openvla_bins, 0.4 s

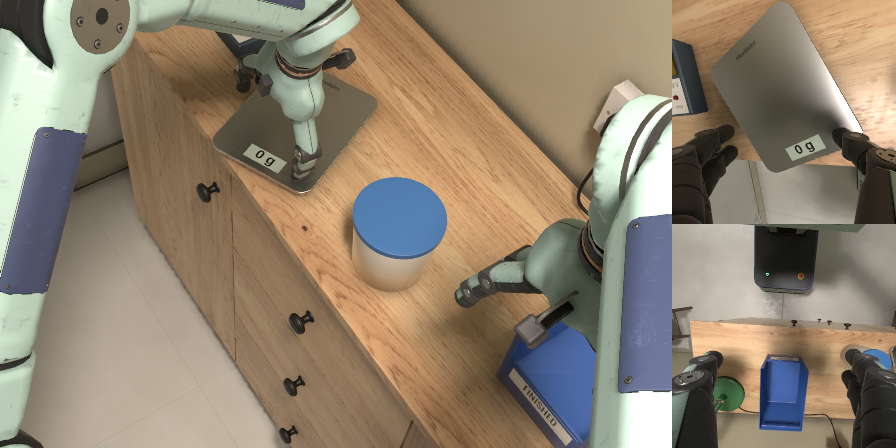R 186 121 767, -9 55 83, -56 -71 42, 152, tips 0 -92 177, 15 90 178, -15 90 178. L -84 -143 1220, -21 33 92, 46 86 -20, 127, tips 0 75 177, 15 -74 178, -15 -74 178. Camera 999, 9 -55 -83

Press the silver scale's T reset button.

128 128 128 128 128 128 255 128 128 128 128 128 128 128 128 128 129 122 120 128 128 128 214 128 128 128 128 128 128 128 128 128
